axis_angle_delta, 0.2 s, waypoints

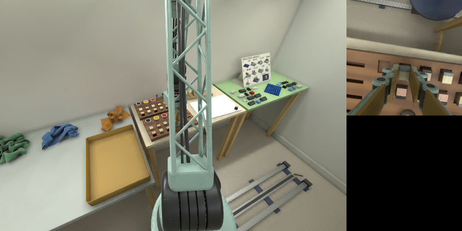R 278 -480 73, 0 -1 -100, 63 77 -1, 25. Base. Camera 15 134 738, 31 -68 -67, -91 -41 0

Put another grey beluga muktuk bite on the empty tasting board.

position: 0.0 0.0 -0.6; gripper: 2.4
base: 0.0 0.0 0.0
